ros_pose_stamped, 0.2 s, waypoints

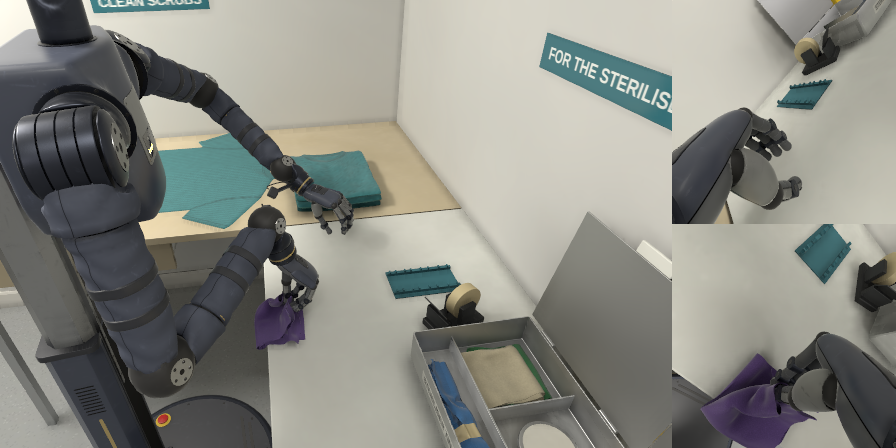R 341 -55 912, -33 0 -94, 94 -1 -33, 0, tips 14 39 126, 22 51 126, 3 49 126, -13 47 122, -27 49 109. L 517 180 912, 26 -23 -94, -70 63 -35, 34, tips 15 -22 124, 21 -71 126, 4 -72 125, -12 -72 122, -28 -74 109. Base. Camera 236 -794 1611, 23 80 -56, 96 -28 -1
right_pose: {position: {x: 0.3408, y: -0.0548, z: 0.9121}, orientation: {x: -0.702, y: -0.693, z: 0.117, w: 0.118}}
right_gripper: {position: 0.0000}
right_thumb: {thumb_x: 0.0145, thumb_y: 0.0390, thumb_z: 0.1261}
right_index: {index_x: 0.0221, index_y: 0.0508, index_z: 0.1258}
right_middle: {middle_x: 0.0027, middle_y: 0.0490, middle_z: 0.1265}
right_ring: {ring_x: -0.0126, ring_y: 0.0472, ring_z: 0.1220}
right_little: {little_x: -0.0274, little_y: 0.0487, little_z: 0.1089}
left_pose: {position: {x: 0.5174, y: 0.1796, z: 0.9119}, orientation: {x: -0.400, y: 0.899, z: -0.161, w: 0.072}}
left_gripper: {position: 0.0340}
left_thumb: {thumb_x: 0.0150, thumb_y: -0.0223, thumb_z: 0.1241}
left_index: {index_x: 0.0208, index_y: -0.0710, index_z: 0.1256}
left_middle: {middle_x: 0.0039, middle_y: -0.0716, middle_z: 0.1253}
left_ring: {ring_x: -0.0123, ring_y: -0.0719, ring_z: 0.1219}
left_little: {little_x: -0.0276, little_y: -0.0736, little_z: 0.1089}
base: {forward: 0.0000, left: 0.0000, turn_left: 0.000}

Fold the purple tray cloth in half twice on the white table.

right_pose: {position: {x: 0.3447, y: -0.0554, z: 0.9057}, orientation: {x: -0.703, y: -0.683, z: 0.138, w: 0.141}}
right_thumb: {thumb_x: 0.0156, thumb_y: 0.0540, thumb_z: 0.1215}
right_index: {index_x: 0.0208, index_y: 0.0419, index_z: 0.1225}
right_middle: {middle_x: 0.0038, middle_y: 0.0438, middle_z: 0.1240}
right_ring: {ring_x: -0.0126, ring_y: 0.0471, ring_z: 0.1220}
right_little: {little_x: -0.0271, little_y: 0.0493, little_z: 0.1087}
left_pose: {position: {x: 0.5165, y: 0.1800, z: 0.9121}, orientation: {x: -0.400, y: 0.899, z: -0.165, w: 0.072}}
left_gripper: {position: 0.0335}
left_thumb: {thumb_x: 0.0150, thumb_y: -0.0224, thumb_z: 0.1241}
left_middle: {middle_x: 0.0038, middle_y: -0.0716, middle_z: 0.1258}
left_little: {little_x: -0.0274, little_y: -0.0734, little_z: 0.1088}
base: {forward: 0.0000, left: 0.0000, turn_left: 0.001}
